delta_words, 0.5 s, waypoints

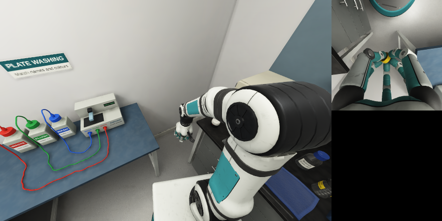R 111 659 411, 0 100 0, -80 0 59, 14, tips 0 -16 146, 18 -5 147, 8 12 146, -9 12 146, -19 -6 146. Base. Head -8 45. Camera 1643, 0 71 71, 100 0 0

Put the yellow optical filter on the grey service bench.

R left 1 up 36 away 1 close 14t500512494i480501488m499495498r503494497l520501489 B500500500
